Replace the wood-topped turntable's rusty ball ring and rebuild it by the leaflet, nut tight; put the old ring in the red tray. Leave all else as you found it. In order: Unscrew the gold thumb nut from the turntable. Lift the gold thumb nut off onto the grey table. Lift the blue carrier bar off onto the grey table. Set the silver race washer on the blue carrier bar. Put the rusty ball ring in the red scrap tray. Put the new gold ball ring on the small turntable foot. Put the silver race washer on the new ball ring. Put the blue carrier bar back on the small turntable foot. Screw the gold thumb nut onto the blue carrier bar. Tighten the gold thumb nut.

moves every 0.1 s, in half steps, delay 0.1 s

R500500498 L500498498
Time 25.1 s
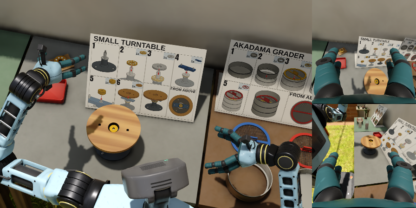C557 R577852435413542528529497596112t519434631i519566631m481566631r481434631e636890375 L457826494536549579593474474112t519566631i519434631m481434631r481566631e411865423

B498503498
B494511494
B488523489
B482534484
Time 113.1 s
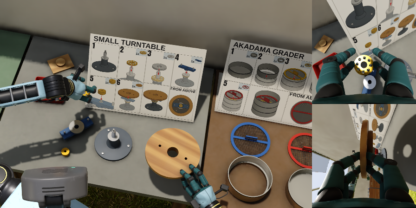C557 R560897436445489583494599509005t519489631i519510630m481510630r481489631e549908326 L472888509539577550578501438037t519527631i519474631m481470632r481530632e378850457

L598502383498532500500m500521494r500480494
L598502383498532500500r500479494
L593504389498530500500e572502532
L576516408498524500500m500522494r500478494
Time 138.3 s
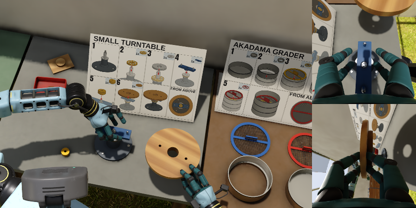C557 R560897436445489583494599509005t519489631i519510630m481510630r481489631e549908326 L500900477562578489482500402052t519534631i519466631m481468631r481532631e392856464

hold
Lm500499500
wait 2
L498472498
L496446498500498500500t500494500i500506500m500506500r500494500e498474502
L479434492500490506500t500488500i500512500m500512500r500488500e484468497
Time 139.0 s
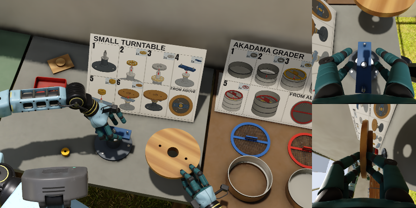C557 R560897436445489583494599509005t519489631i519510630m481510630r481489631e549908326 L500900477562578489482500402052t519534631i519466631m481466631r481533631e392856464

L457440487497480512500t500488500i500512500m500512500r500488500e475466492
L435460481496470520500t500495499i500507499m500506499r500493499
L423478480494464524500t500484494i500524491m500524491r500476491
L417492479494460526500t500495498i500508498m500507498r500493498
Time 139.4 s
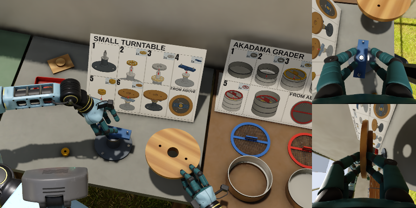C557 R560897436445489583494599509005t519489631i519510630m481510630r481489631e549909326 L493890475558582494493498400027t519522631i519478631m481478630r481521630e388851463

L415498479494458526500t500487496i500519493m500519493r500481493
L414500477496458526500t500506503i500491504m500491504r500509504
L414500477496458526500
L414502477494458528500
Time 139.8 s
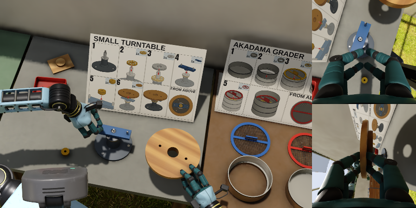C557 R560897436445489583494599509005t519489631i519510630m481510630r481489631e550909326 L480890472547588504516496401009t519514629i519489628m481488628r481511628e380848458

L415504479494458528500r500506502
L417508479494460530500
L419518480492462529500
L423536482491464531500
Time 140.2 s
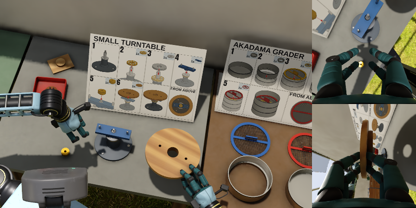C557 R560897436445489583494599509005t519489631i519510630m481510630r481489631e550909326 L467891469532594509538496408023t519520631i519480631m481480631r481519631e374847454

L431556482489466535500
L447584488487474537500
L465606489483482535500e530512524
L480606494486490531500e540516529
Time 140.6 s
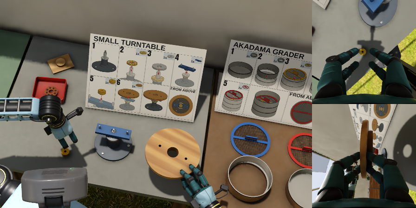C557 R560897436445489583494599509005t519489631i519510630m481510630r481489631e550909326 L456900467513599507554499416023t519520631i519480631m481480631r481520631e373848453

L490592497488494523500
L494560496493498515500
L496532496
hold
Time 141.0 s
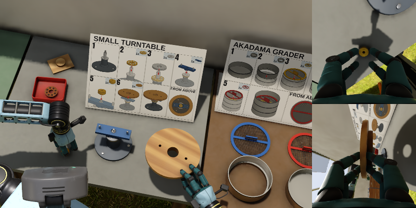C557 R560897437445489583494599508005t519489631i519510630m481510630r481489631e549908326 L454914466501600500557500418023t519520631i519480631m481480631r481520631e378851457

hold
hold
hold
L500518500
L498538500
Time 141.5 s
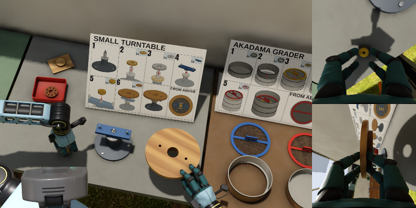C557 R560897436445489583494599509005t519489631i519510630m481510630r481489631e549908326 L454915466500600500557500418023t519520631i519480631m481480631r481520631e379851457

L498548498
L498544498
L498530498
hold
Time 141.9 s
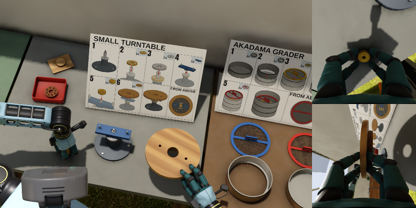C557 R560897436445489583494599509005t519489631i519510630m481510630r481489631e549908326 L454922466500600500557500418023t519520631i519480631m481480631r481520631e379853458

hold
Lt500496500i500505500m500504500r500495500
hold
Lt500495500i500505500m500504500r500495500
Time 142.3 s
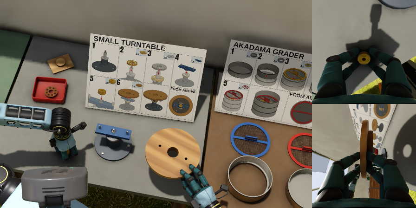C557 R560897436445489583494599509005t519489631i519510630m481510630r481489631e549908326 L454923466500600500557500418019t519518631i519482631m481482631r481518631e379854458

Lt500496500i500505500m500504500r500495500
Lt500496500i500505500m500504500r500495500
Lt500495500i500505500m500504500r500495500
Lt500495500i500505500m500504500r500495500
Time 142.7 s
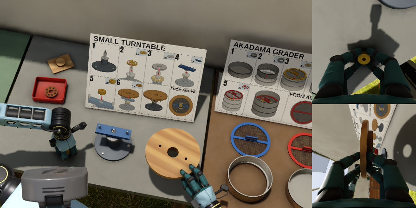C557 R560897436445489583494599509005t519489631i519510630m481510630r481489631e549908326 L454923466500600500557500418010t519513631i519487631m481486631r481512631e379854458

Lt500495500i500506500m500504500r500494500
Lt500501500i500506499m500505500r500494499
Lt500498499i500504498m500502499r500496498
Lt499495498i500508496m500507497r500492496
Lt499492497i500510495m500509496r500489495
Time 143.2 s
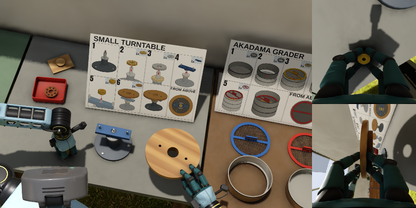C557 R560897436445489583494599509005t519489631i519510630m481510630r481489631e549908326 L454923466500600500557500418004t519510631i519490632m481489632r481509632e379854458

Lt500495498i500508496m500507497r500491496
Lt500495498i500508496m500507497
Li500508497
hold
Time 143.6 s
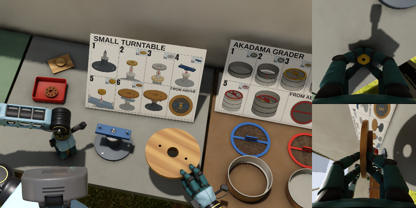C557 R560897436445489583494599509005t519489631i519510630m481510630r481489631e549908326 L454923466500600500557500418000t519508631i519492631m481490631r481508631e379854458

hold
L500476498500482500500
L500452498500462500500
L500432498500428500500
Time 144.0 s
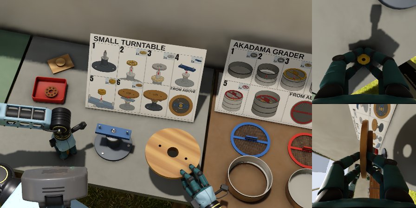C557 R560897436445489583494599509005t519489631i519510630m481510630r481489631e549908326 L454923466500600500557500418000t519508631i519491631m481490631r481508631e379854458

L498422498500400500500i500509496m500508497r500491496
L498416498500380500500t500495498i500510496m500509496r500490496
L500416498500372500500t500494497i500511495m500510495r500489495
Re500500504 L504418498498368500500i500512495m500511495e506476504
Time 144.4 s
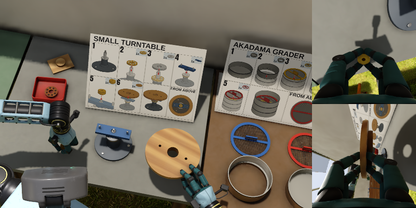C557 R560897436445489583494599509005t519489631i519510630m481510630r481489631e549908326 L454912466500600500589500454000t519508631i519492631m481490631r481508631e378851457

L508422501498366500500m500510496r500489495e509476507
L518430503498366500500e523476514
L528436504500366500500
L542446507500366500500
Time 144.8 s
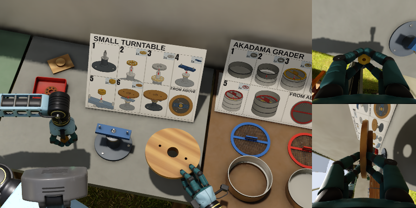C557 R560897436445489583494599509005t519489631i519510630m481510630r481489631e549908326 L455899467501600500597499524000t520507630i519493631m481491630r481508631e379848458

L553456510500366500500
L569468514500364500500
L581478516500364500500e584486535
L593486519500366500500e596486534
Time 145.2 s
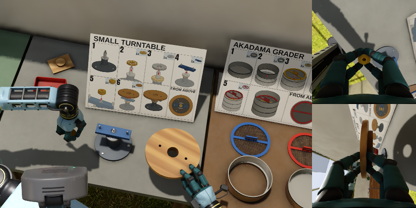C557 R560897436445489583494599509005t519489631i519510630m481510630r481489631e549908326 L463892469500600500556500583000t520507630i519493631m481491630r481508631e387845462

L601492522500366498500e600482528
Rt499531481i501459469m501457465 L607496523500366498500
L609498523500366498500
L607500523502366498500
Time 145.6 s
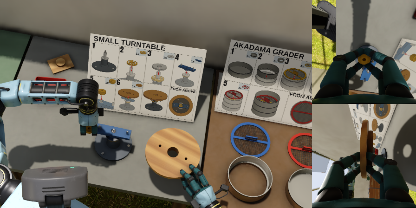C557 R560897437445489583494599509005t519489631i519510630m481510630r481489631e549908326 L476890472499600500495500600000t520507630i519493631m481491630r481508631e403843468

L599506522502368498500
L573518516502384498500
L545528510502404498500
L520526504502438498500
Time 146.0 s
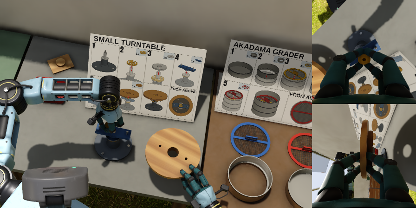C557 R560897436445489583494599509005t518489631i519510630m481510630r481490631e549908326 L493891476499600500430500571000t520507630i519493631m481491630r481508631e419842469

L506516500502466498500
L500506500500486498500
hold
hold
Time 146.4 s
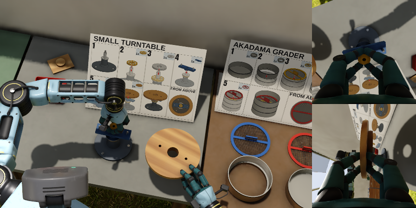C557 R560897436445489583494599509005t518489631i519510630m481510630r481490631e549908326 L497894477500600500410500543000t520507630i519493631m481491630r481508631e421843469

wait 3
L496498498
hold
L496498498
hold
hold
L496500498500480500500
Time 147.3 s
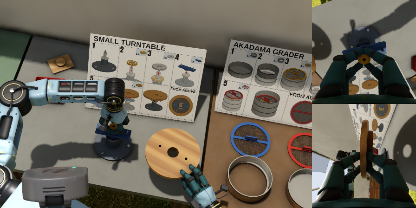C557 R560897436445489583494599509005t518489631i519510630m481510630r481490631e549908326 L497895477500600500410500543000t520507630i519493631m481491630r481508631e421843469

L496502498500464500500
L498506498500460500500
L498510498500470500500
L498514498500482500500
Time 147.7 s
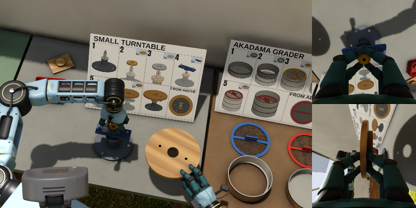C557 R560897436445489583494599509005t518489631i519510630m481510630r481490631e549908326 L497895477500600500405500530000t520507630i519493631m481491630r481508631e421844469

L498516500
hold
L496506500
L496502498
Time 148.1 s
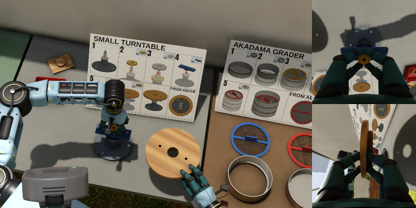C557 R560897436445489583494599509005t518489631i519510630m481510630r481490631e549908326 L497897477500600500403500522000t520506630i519493631m481491630r481508631e421844469

hold
hold
L496502498500546500500t499494498i500511494m500510495r500487494
L496502498500592500500i500512494m500511495
L496502498500630500500
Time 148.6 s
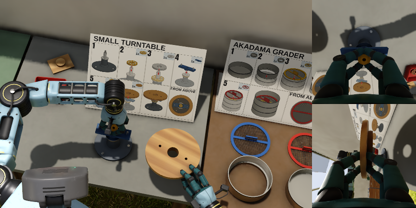C557 R560897436445489583494599509005t518489631i519510630m481510630r481490631e549908326 L497897477500600500404500526000t520506630i519493631m481491630r481508631e421845469

L496502498500646500500
L496502498502652500500
L498502498502654500500
L498502500500654500500e500500500
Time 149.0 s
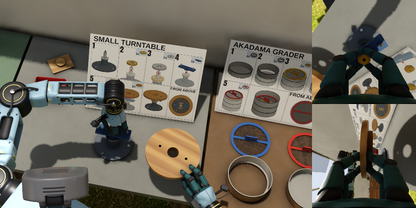C557 R560897436445489583494599509005t518489631i519510630m481510630r481490631e549908326 L497897477500600500446500584000t520506630i519493631m481491630r481508631e421845469

Re502500504 L498502500500654500500
L498502500500654500500
L498502498502654500500
L498502498502654500500e500500500
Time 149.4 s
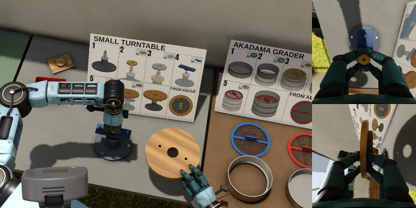C557 R560897436445489583494599509005t518489631i519510630m481510630r481490631e549908326 L497897477500600500526500597000t520506630i519493631m481491630r481508631e421846469

L498502498502654500500
L498502498500654500500
L498502498500654500500
L498502498500654500500
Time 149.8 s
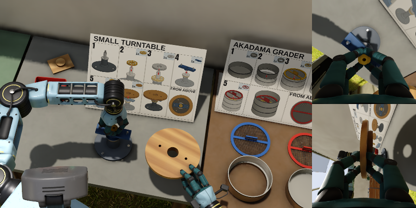C557 R560897436445489583494599509005t518489631i519510630m481510630r481490631e549908326 L497897477500600500589500546000t520506630i519493631m481492630r481508631e421846469

L498502498502654500500
L498502498502654500500
L498502498502654500500
L498502498500654500500
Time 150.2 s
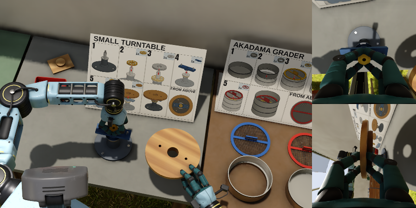C557 R560897436445489583494599509005t518489631i519510630m481510630r481490631e549908326 L497898477500600500594500465000t520506630i519493631m481492630r481508631e421846469

L498502498500654500500
L498502498500652500500
L498502498500652500500
L498502498500654500500
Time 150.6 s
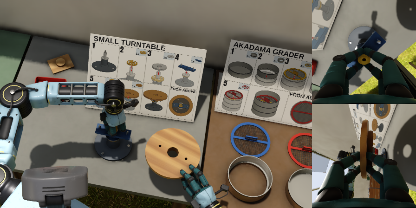C557 R560897436445489583494599509005t518489631i519510630m481510630r481490631e549908326 L497898477500600500537500407000t520506630i519493631m481491630r481508631e421847469

Re500504504 L498502498500654500500e502496500
L496502498500654500500
L496502498500654500500
Rt501531480 L496502498500654500500t499499499i500507496m500506497r500493496
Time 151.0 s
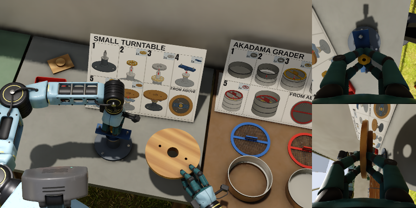C557 R560897436445489583494599509005t518489631i519510630m481510630r481490631e549908326 L497898477500600500457500410000t520506630i519493631m481491630r481507631e421846469

L496502498500638500500t499506501i500497499m500498500r500502499
L498502498500560500500t499511501i500491500m500493501r500509500
L498502498500472500500t499511502i500490501m500492501r500509501
L498502498500402500500t499508501i500491501m500492501r500509501
